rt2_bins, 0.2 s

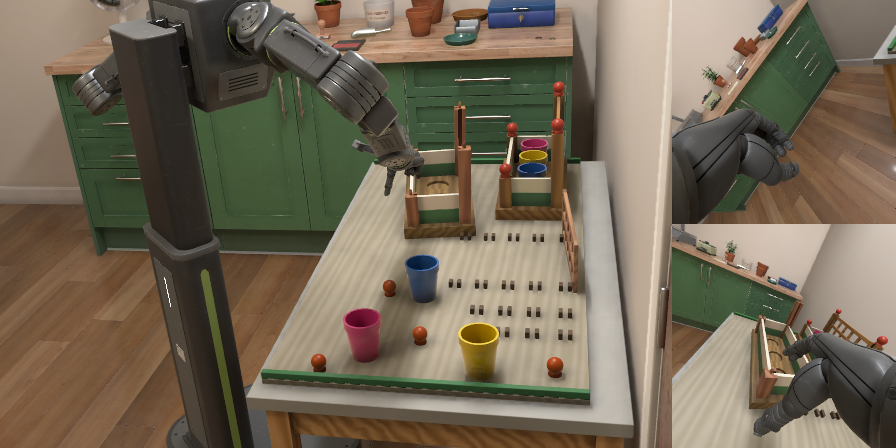R 323 -251 194, 6 41 -91, 89 39 23, 81, tips 12 -9 103, 20 89 104, 5 89 105, -8 34 55, -18 33 50. L 240 495 248, -1 3 -100, -90 -43 -1, 16, tips 12 -25 105, 20 -53 106, 5 -54 105, -8 -34 56, -18 -33 50. Base. Camera -662 -1671 910, 45 79 -43, 84 -54 -10

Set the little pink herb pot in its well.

0 121 120 129 128 128 126 0 128 128 128 128 128 128 128 128 128 128 128 128 128 128 128 128 128 128 128 128 128 206 128 128 128 128 128 128 128 128 128 128 128 128 128 128 128 128 128 128
